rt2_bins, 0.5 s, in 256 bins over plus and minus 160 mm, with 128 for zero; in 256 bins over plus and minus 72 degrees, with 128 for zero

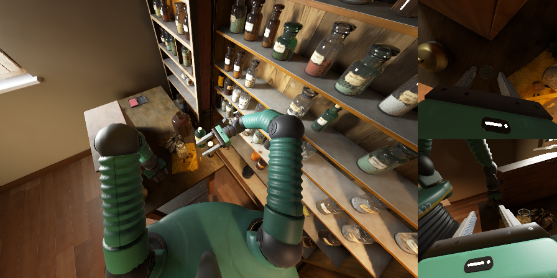R 469 -13 222, -33 89 -30, 94 34 0, 64. L 422 245 15, 0 0 -100, 65 -76 0, 60. Base. Camera 105 -8 848, 55 -6 -83, -11 -99 0

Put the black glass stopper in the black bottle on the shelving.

0 128 128 128 128 128 128 107 128 128 126 128 128 128 200 128 128 128
